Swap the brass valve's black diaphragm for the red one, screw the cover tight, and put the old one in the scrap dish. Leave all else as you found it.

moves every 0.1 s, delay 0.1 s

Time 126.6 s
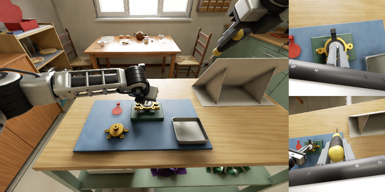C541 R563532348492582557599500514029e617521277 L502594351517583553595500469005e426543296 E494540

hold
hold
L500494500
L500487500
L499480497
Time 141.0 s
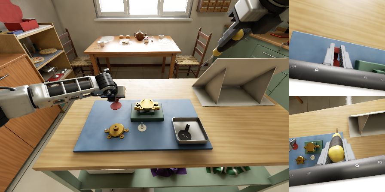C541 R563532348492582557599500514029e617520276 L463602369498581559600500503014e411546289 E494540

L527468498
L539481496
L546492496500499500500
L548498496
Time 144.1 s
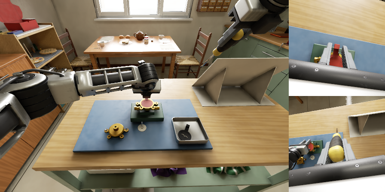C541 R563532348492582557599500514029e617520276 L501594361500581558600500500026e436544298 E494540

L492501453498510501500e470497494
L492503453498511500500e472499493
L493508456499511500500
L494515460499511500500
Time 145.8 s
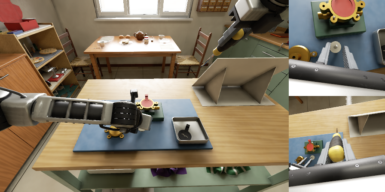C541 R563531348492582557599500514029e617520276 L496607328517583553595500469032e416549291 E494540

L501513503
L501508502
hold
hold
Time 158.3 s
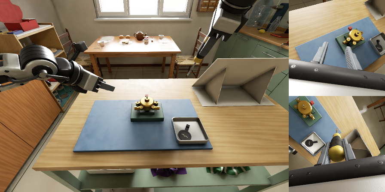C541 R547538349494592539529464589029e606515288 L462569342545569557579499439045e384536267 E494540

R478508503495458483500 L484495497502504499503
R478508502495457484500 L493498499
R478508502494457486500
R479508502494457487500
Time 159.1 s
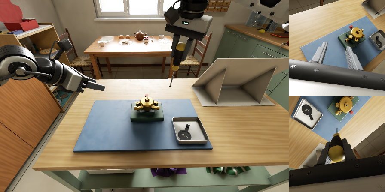C541 R527545351497599517412490546029e586514302 L456568341549567556576500435048e379536259 E494540

R478507502494455494500
R477507502493455495500
R480510501494456496500
R483514501495457497500e480504506
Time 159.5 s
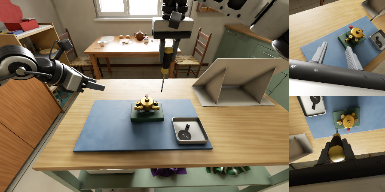C541 R517549351499600504404500473029e572516307 L456568341549567556576500435048e379536259 E494540

R489517501496462498500e487505504 Le500496500
R494518501498470499500
R498515500500480500500
hold
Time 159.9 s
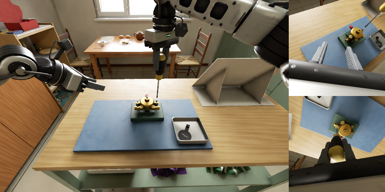C541 R513556352500600500424500435029e568518308 L456568341549567556576500435048e379535259 E494540

R500501500500498500500
hold
hold
R500504500
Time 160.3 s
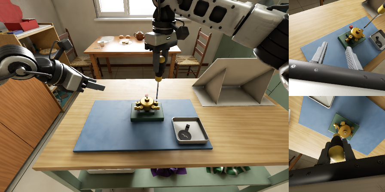C541 R513557352500600500427500432029e569519308 L456568341549567556576500435048e379535259 E494540

R500508500
R501509500
R501507500
R500504500499500500500
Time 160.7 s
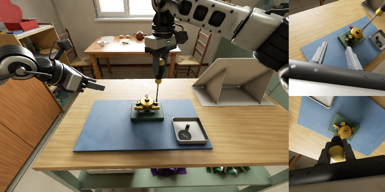C541 R513560351500600500427500432029e569521309 L456568341549567556576500435048e379535259 E494540

hold
R500502500
hold
R500502500500504500500
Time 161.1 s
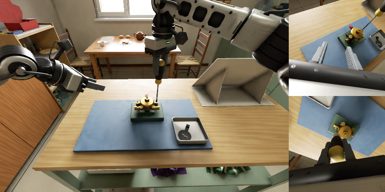C541 R513560352500600500427500432029e569521309 L456568341549567556576500435048e379535259 E494540

R500502500500523500500
R500502500500544500500
R500502500500554500500
R500503500500555500500
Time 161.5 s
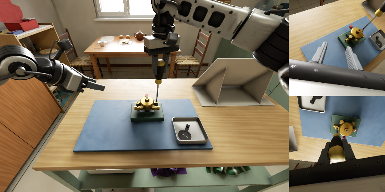C541 R513560352500600500405500469029e569521309 L456568341549567556576500435048e379535259 E494540

R500502500500556500500
R500502500500556500500
R500502500500556501500
R500503500500556501500
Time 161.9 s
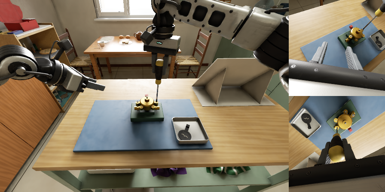C541 R513560351500600500413500549029e569520309 L456568341549567556576500435048e379535259 E494540

R500503501499556500500
R500503501499556500500e500495499
R500503500500556500500
R500503500500556500500
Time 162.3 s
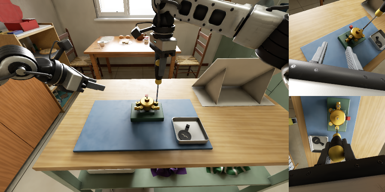C541 R513560352500600500478500598029e569519308 L456568341549567556576500435048e379535259 E494540

R500503500500556500500
R500503500499556500500
R500503500499556500500
R500503500500556500500
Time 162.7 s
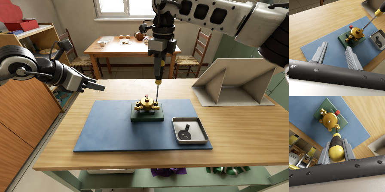C541 R513560352500600500557500582029e570518308 L456568341549567556576500435048e379535259 E494540

R500503500500556500500
R500503500499556500500
R500503501499556500500
R500503500500556500500
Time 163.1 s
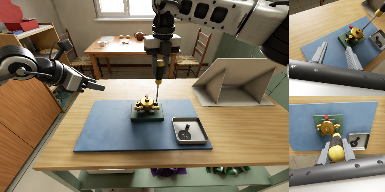C541 R513560352500600500599500513029e570517308 L456568341549567556576500435048e379535259 E494540

R500503500500556500500
R500503500500556500500e500494498
R500503500499556500500
R500503500500556500500
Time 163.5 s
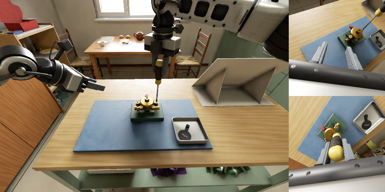C541 R513560352500600500576500436029e569514307 L456568341549567556576500435048e379535259 E494540

R500503500500555500500
R500503500500552500500
R500503500500533500500
R500503500500512500500
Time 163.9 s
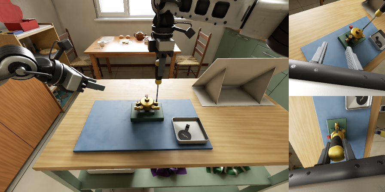C541 R513560352500600500511500401029e569512307 L456568341549567556576500435048e379535259 E494540

hold
hold
R500499501
R500496501499496500500
R500496500500476500500
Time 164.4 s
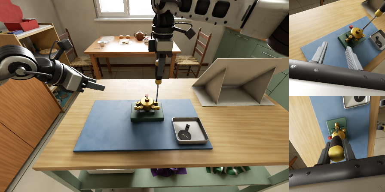C541 R513560352500600500507500400029e569512306 L456568341549567556576500435048e379535259 E494540

R500497499500454500500
R500499500500444500500
R500500501500442500500
R500501500500442500500
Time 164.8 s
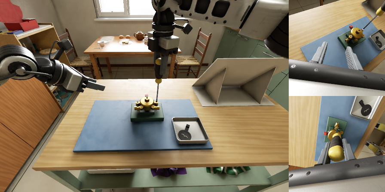C541 R513559352500600500559500419029e569513307 L456568341549567556576500435048e379535259 E494540

R500500500500442500500
R500500500500442501500
R499500500500442501500
R500500500500441500500
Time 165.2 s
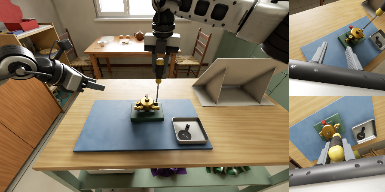C541 R513559352500600500600500504029e569516308 L456568341549567556576500435048e379535259 E494540

R500499500500441500500
R500500500500442500500e500500500
R500500499501442500500
R499499499501441500500
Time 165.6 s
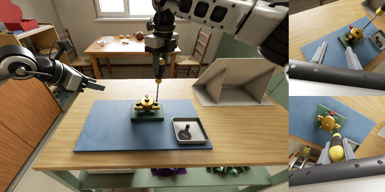C541 R513559352500600500569500573029e569517308 L456568341549567556576500435048e379535259 E494540

R500500500500441500500
R500500500499442500500
R500500500500442500500
R500500500500442500500
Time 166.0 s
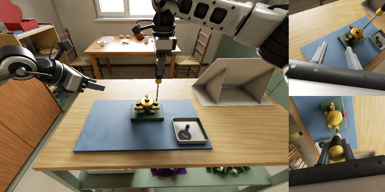C541 R513559352500600500477500597029e569519308 L456568341549567556576500435048e379535259 E494540

R500500500500442500500
R500500500500441500500
R500499500500441500500
R500499499500442500500
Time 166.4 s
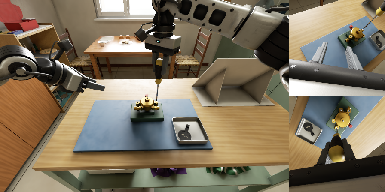C541 R513559352500600500416500554029e569520309 L456568341549567556576500435048e379535259 E494540

R500501499500446500500
R501504500500466500500
R501506501500492500500
R500505500500522500500
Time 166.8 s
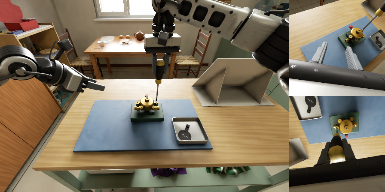C541 R513560351500600500401500484029e569521309 L456568341549567556576500435048e379535259 E494540

R499503500500546500500
R500503500499557500500e502496498
R500503500499559500500
R500503500500559500500
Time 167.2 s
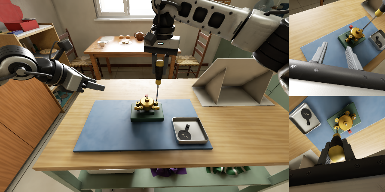C541 R513560352500600500407500538029e569520309 L456568341549567556576500435048e379535259 E494540

R500503500500560500500
R500503501499560500500
R500503501499559500500
R500503500500559500500
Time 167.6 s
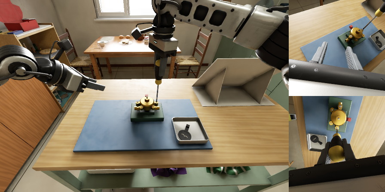C541 R513560352500600500470500595029e569519308 L456568341549567556576500435048e379535259 E494540

R500503500500560500500
R500503500500560500500
R500503500500560500500
R500503500500559500500
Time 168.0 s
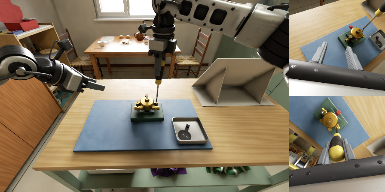C541 R513560352500600500563500577029e570518308 L456568341549567556576500435048e379535259 E494540

R500503501499559500500
R500503501499560500500
R500503500500560500500e500494499
R500503499500559500500
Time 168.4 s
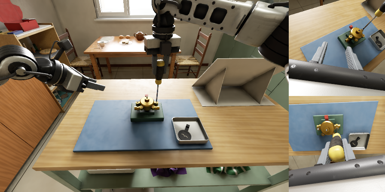C541 R513560352500600500599500512029e569517308 L456568341549567556576500435048e379535259 E494540

R500503500500559500500
R500503500499560500500
R500503500499560500500
R500503500500560500500
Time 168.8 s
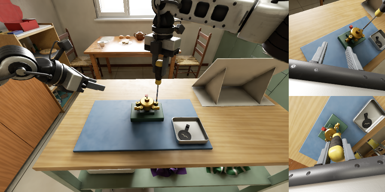C541 R514560352500600500564500423029e570514307 L456568341549567556576500435048e379535259 E494540

R500503500500556500500
R500503500499535500500
R500503500499513500500
hold
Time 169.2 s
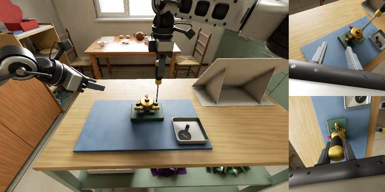C541 R514560352500600500508500400029e569513307 L456568341549567556576500435048e379535259 E494540

hold
R500499500
R500496500500497500500
R500496500500476500500
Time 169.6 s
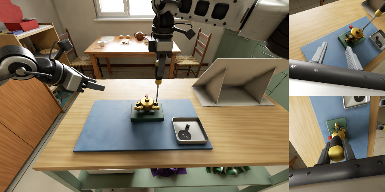C541 R513560352500600500506500400029e569513307 L456568341549567556576500435048e379535259 E494540

R500498500500454500500
R500500500500444500500
R500500500500442500500
R500499500500441500500
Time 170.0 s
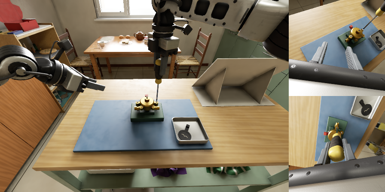C541 R513560352500600500559500419029e569514307 L456568341549567556576500435048e379535259 E494540

R500500500500442500500
R499500500500442500500e500501500
R499500500500441500500
R500499500500441501500
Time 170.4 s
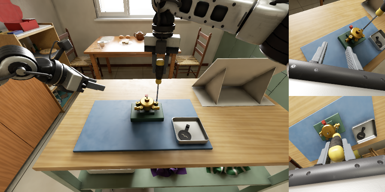C541 R513560352500600500600500494029e569516308 L456568341549567556576500435048e379535259 E494540

R500500500500442501500
R500500500500442500500
R500500500500442500500
R500499500500441500500
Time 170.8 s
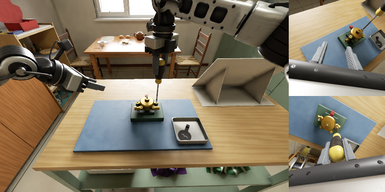C541 R513560352500600500569500573029e569518308 L456568341549567556576500435048e379535259 E494540

R500500500501441500500
R500500499500442500500
R500500499500442500500
R500500500500442500500
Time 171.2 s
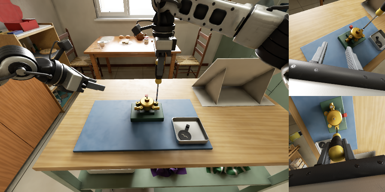C541 R513559352500600500488500599029e569519308 L456568341549567556576500435048e379535259 E494540

R500500500500441500500
R500499500500441500500
R500500500500442500500
R500500500500442500500
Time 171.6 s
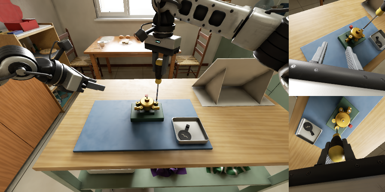C541 R513559352500600500410500544029e569521309 L456568341549567556576500435048e379535259 E494540

R500500500500445500500
R500503500500466500500
R500506500500492500500
R500505500500522500500e502498499
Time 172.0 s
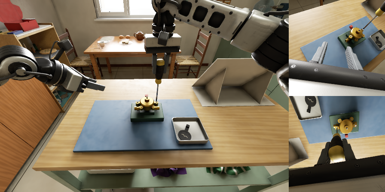C541 R513560352500600500401500484029e569522309 L456568341549567556576500435048e379535259 E494540

R500504500500546500500
R500503500499557500500
R500503500499559500500
R500503500500559500500
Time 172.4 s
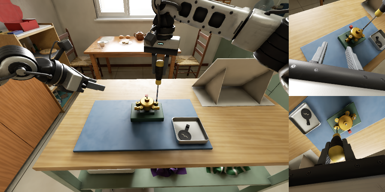C541 R513561352500600500412500548029e569520309 L456568341549567556576500435048e379535259 E494540

R500503500500560500500
R500503501499560500500
R500503501499559500500
R500503500500559500500
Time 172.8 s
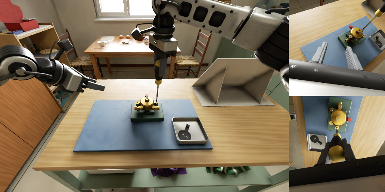C541 R513561352500600500470500595029e569520309 L456568341549567556576500435048e379535259 E494540

R500503500500560500500
R500503500500560500500
R500503500500559500500e502495498
R500503500500559500500
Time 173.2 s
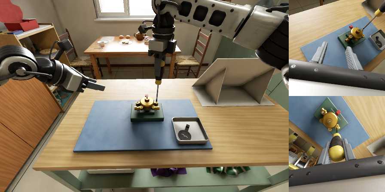C541 R513561352500600500555500584029e569519308 L456568341549567556576500435048e379535259 E494540

R500503500499560500500
R500503500499560500500
R500503500500559500500
R500503500500559500500
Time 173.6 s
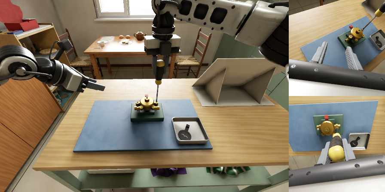C541 R513561352500600500600500501029e570517308 L456568341549567556576500435048e379535259 E494540

R500503500499560500500
R500503500499560500500
R500503500500559500500
R500503500500559500500
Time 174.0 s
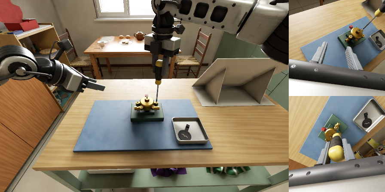C541 R513561352500600500572500431029e569516308 L456568341549567556576500435048e379535259 E494540

R500503500500556500500
R500503500500535500500
R500503500500513500500
hold
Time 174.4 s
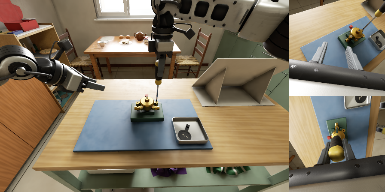C541 R513561352500600500508500400029e569514307 L456568341549567556576500435048e379535259 E494540

hold
R500499500
R500496500499496500500
R500496500499476500500
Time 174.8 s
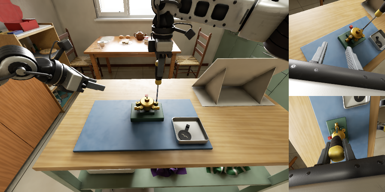C541 R513560351500600500508500400029e569514307 L456568341549567556576500435048e379535259 E494540

R500498500500454501500e500499500
R500499500500444501500
R500499501501442500500
R500500500501442500500
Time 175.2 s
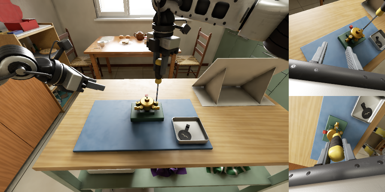C541 R513559352500600500575500434029e569514307 L456568341549567556576500435048e379535259 E494540

R500500500500442500500
R500500500500442500500
R500500500500441500500
R500500500500441500500
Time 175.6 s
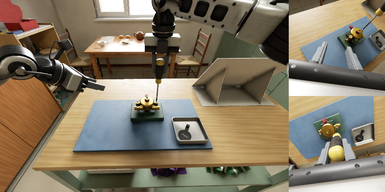C541 R513559352500600500600500505029e569516308 L456568341549567556576500435048e379535259 E494540

R500500500500442500500
R500500500500442500500
R500500500500441500500
R500500500500441500500
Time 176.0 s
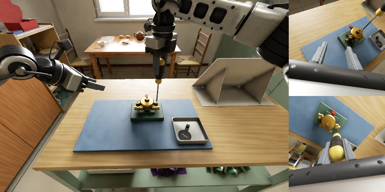C541 R513559352500600500560500580029e569518308 L456568341549567556576500435048e379535259 E494540

R500500499500442501500
R499499499500442501500
R500500500500442500500
R500500500500441500500
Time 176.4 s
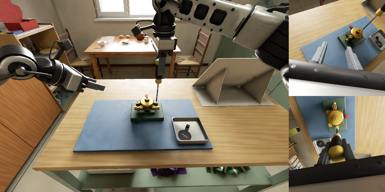C541 R513559351499600500477500597029e569520308 L456568341549567556576500435048e379535259 E494540

R500500500500441500500
R500500500500442500500
R500500500500442500500
R500499500500441500500
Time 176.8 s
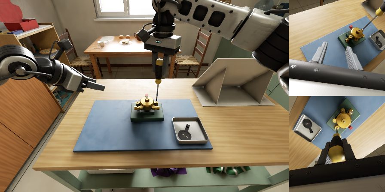C541 R513559352500600499406500534029e569521309 L456568341549567556576500435048e379535259 E494540

R500500500500445500500e501499499
R500504500500466500500
R500506500500492500500
R500505500500523500500
